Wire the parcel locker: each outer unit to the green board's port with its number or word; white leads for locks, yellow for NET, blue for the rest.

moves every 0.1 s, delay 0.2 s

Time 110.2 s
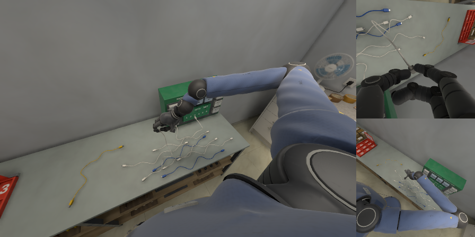C547 R477644364441580512419443484000t500478668i515505673m485475619e631562373 E476547

R544524523500509501500e547503460
R545522523501509501500e544501459
R546519522502508501500e540497459
R547517522502508500500e537494461
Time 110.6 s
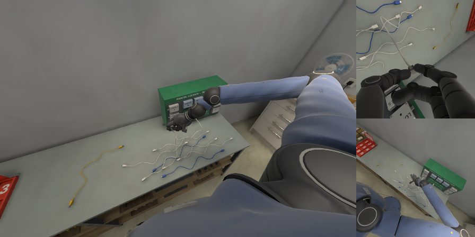C547 R498657376442579520419441496000t500478668i515505673m485475619e654565354 E476547

R547516522503508500500e533493462
R547516522503508499500e530492465
R547516522504507499500e525491467
R547516522505507498500
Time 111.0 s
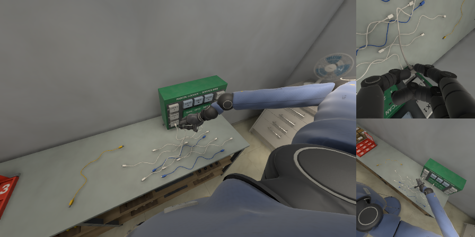C547 R518664386445578529419441504000t500478668i515505673m485475619e667562339 E476547

R547515522505507498500
R547516523505506498500
R546517524505505497500
R545518525506505496500
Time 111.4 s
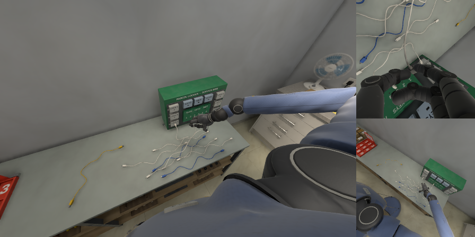C547 R538672397450577539418443507000t500478668i515505673m485475619e675559328 E476547

R542519527506505496500
R539521529506505496500
R532524531507503496500
R524527534507502496500
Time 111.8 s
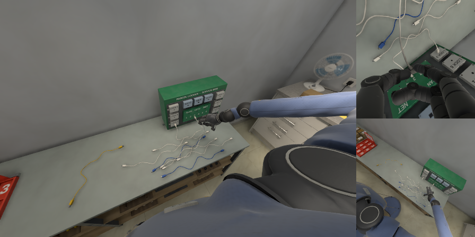C546 R557681409456576548416447508000t500478668i515505673m485475619e677558323 E476547

R511529537506501496500
R500528539504501497500e481517529
R491524537503500498500
R486516533
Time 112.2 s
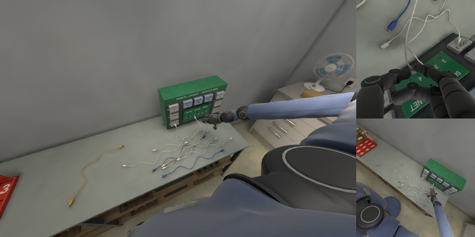C546 R563692423460575554414450506000t500478668i515505673m485475619e675562328 E476547

R488510522
R491503514
R496500506
R498499501
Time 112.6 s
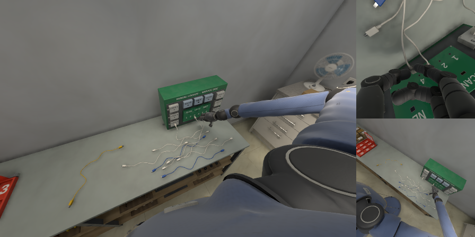C547 R560698435461574555413451504000t500478668i515505673m485475619e667567338 E476547

hold
hold
R498499502502500500500
R496499505503499501500
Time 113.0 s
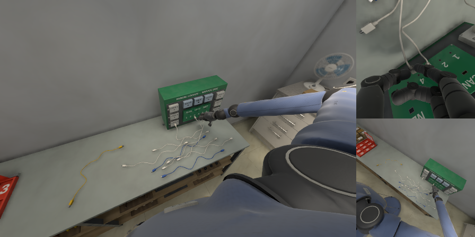C547 R559699437461574555413451505000t500478668i515505673m485475619e666568340 E476547

R494500508503498501500
R494499511504498501500
R494499511503499501500
R495498508502500501500
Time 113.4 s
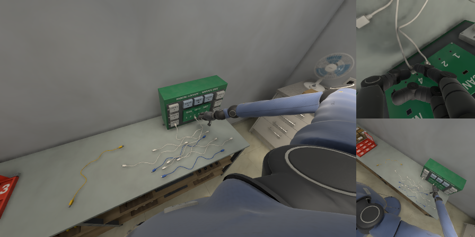C547 R558699440459572557413450501000t500478668i515505673m485475619e665570340 E476547

R496498506
R497499505
R497499503
R498498502
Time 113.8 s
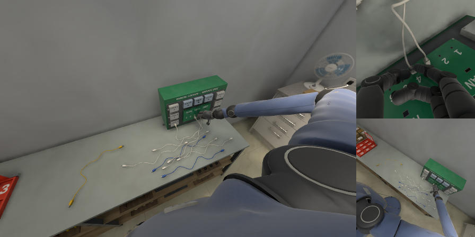C547 R556700444459570558414449500000t500478668i515505673m485475619e663571343 E476547

R498498502
hold
hold
Rt500507501
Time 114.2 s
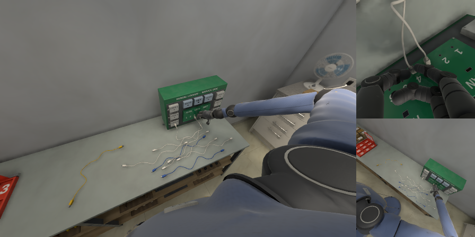C547 R556700444459570558414449500000t500478668i515505673m485475619e662572343 E476547

Rt500519498
Rt500520497
Rt500521495
Rt500519494
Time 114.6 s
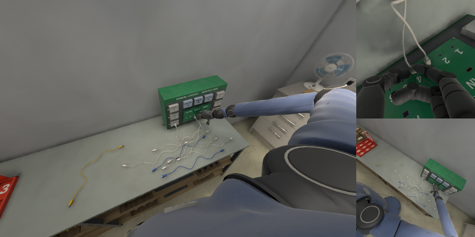C547 R556700444459570558414449500000t500478671i515505673m485475619e662572343 E476547

Ri500478488
hold
hold
hold
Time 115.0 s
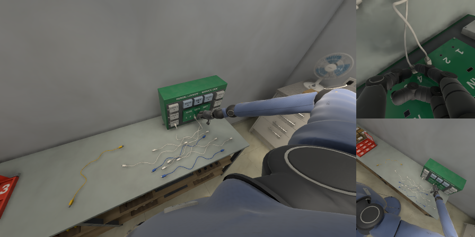C546 R556700444459570558414449500000t500480672i515507674m485475619e662572343 E476547

R496498502499498500500
R497498503497497499500
R497498504497498499500
R496498505
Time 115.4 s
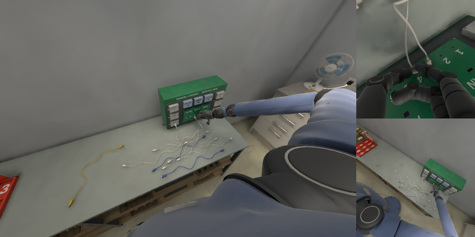C547 R556700444459572556413450500000t500480672i515507674m485475619e662571343 E476547

hold
hold
Rt500517497
Rt500524492
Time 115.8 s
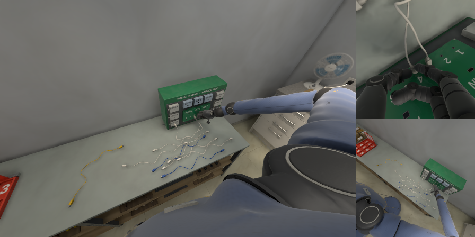C546 R556700445459573555413451500000t500480672i515507674m485475619e662571344 E476547

hold
Rt500524490
Ri500476487
hold
hold
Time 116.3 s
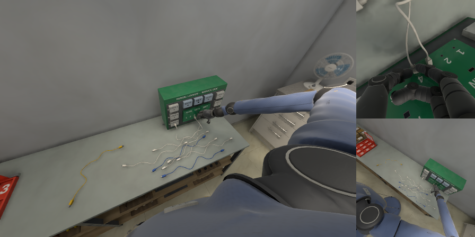C546 R556700445459573554413451500000t500482674i515508675m485475619e662571344 E476547

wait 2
R496497504498499500500
R496497504496499499500
R496497505497499498500
R495498506498499499500
R494499507
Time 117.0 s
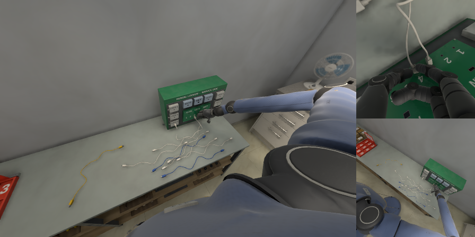C546 R557700445459575552412452501000t500482674i515508675m485475619e661570345 E476547

R494499508
R493499509
R493499510
hold
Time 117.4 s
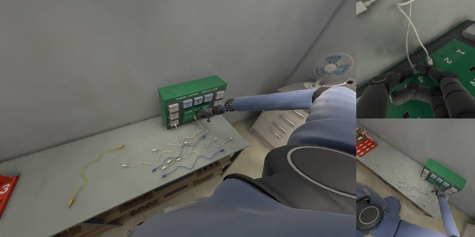C546 R557700446460577549412453502000t500482674i515508675m485475619e660570346 E476547

hold
hold
R496500504
R497499502
R498499500
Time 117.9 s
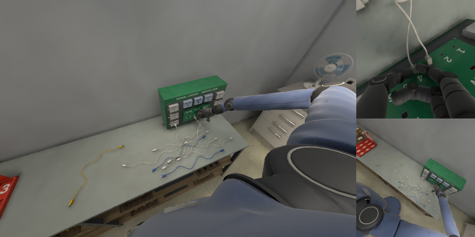C546 R556699447460577549412453502000t500483674i515508675m485475619e660571347 E476547

R499498499
hold
R498498499
hold
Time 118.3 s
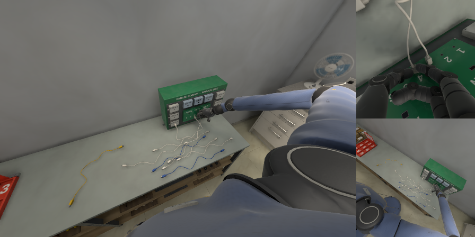C547 R557699446460577550412453502000t500483674i515509675m485475619e661570345 E476547

hold
Rt500501498i500502501
Rt500486499i500509504
Ri500512505
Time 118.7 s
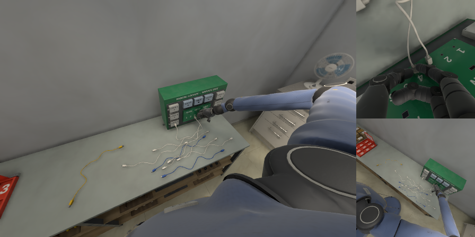C547 R557699446460577550412453502000t500484674i515509675m485475619e661570345 E476547

Rt500487498i500512505
Rt500489498i500500501
Rt500498497i500494498
Rt500503498i500492497
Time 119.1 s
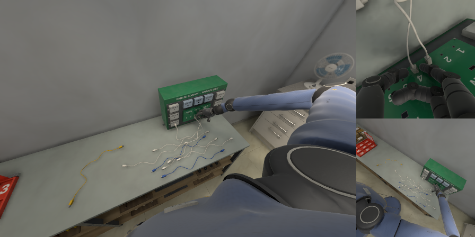C547 R556699446459577550412453501006t500469672i515521681m485475619e661570345 E476547

Rt500506499i500495498
Rt500504499i500497499
hold
Rt500501500
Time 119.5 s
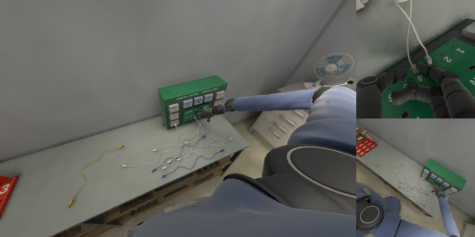C547 R557699446459577550412452501001t500471670i515514678m485475619e661570345 E476547

hold
R500498498
R502494495
R504488491
R508479484
R511473477500499500500
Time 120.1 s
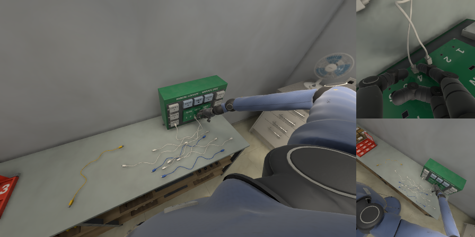C547 R557699445459577550412452501000t500472670i515513678m485475619e662570344 E476547

R507471469500497500500
R498473464501494500500
R485480462501492499500
R473488463501491499500
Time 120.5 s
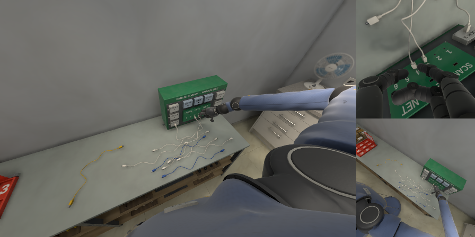C547 R560688435458576549412453499000t500472670i515513678m485475619e671563334 E476547

R462496466501490500500e497501505
R456500468502489500500e492505511
R453502469502489500500e488507516
R453504468501490500500
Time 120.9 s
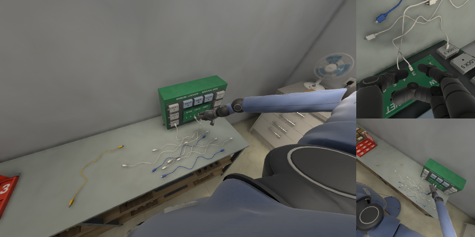C547 R548684420453576545413454486000t500472670i515513678m485475619e670563335 E476547

R452503469501490500500
R453504470502490500500
R451504470502489500500
R451504471501490500500
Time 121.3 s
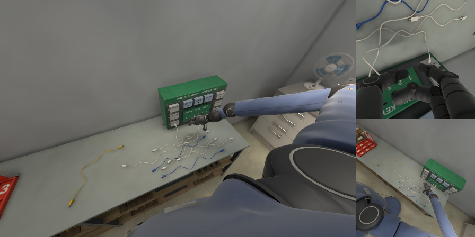C547 R531685409448575540415454474000t500472670i515513678m485475619e665566340 E476547

R451504471501490500500e476515523
R452505472502490500500e476514523
R452505472502489500500e473515523
R452505471501489500500e471517522
